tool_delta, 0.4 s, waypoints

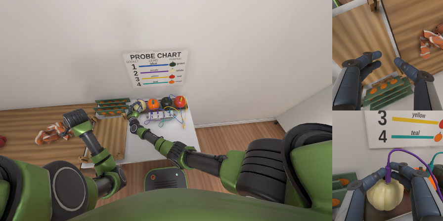R -229 718 529, 16 3 99, 98 -11 -15, 5, tips 0 -10 144, 12 12 146, -12 12 147. L -527 658 269, -20 98 -2, -92 -18 36, 26, tips 0 22 145, 12 -21 147, -12 -21 147. Base. Camera 1701, 0 84 54, 100 0 0

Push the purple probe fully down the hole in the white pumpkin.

R480499501500499500495t500518491i500485493m500483492 L499501500t500500501i500500500m500500500 B500500500
